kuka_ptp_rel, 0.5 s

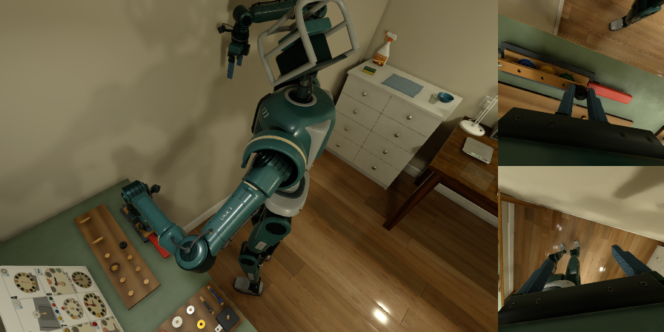R joints -3 133 28 122 133 -81 42, 327 -268 1274, 8 -2 -100, 0 -100 2, 110. L joints 39 58 -51 96 -114 86 -82, 437 350 914, -1 -1 -100, -93 38 0, 23. Torso joints 508. Base. Camera 31 741 1810, 11 -67 -73, -95 -28 11

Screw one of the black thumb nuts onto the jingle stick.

L: PTP_REL {A1 3.96, A2 1.64, A3 -5.88, A4 0.12, A5 2.33, A6 -2.59, A7 -55.92}
L: GRIP(17.3)
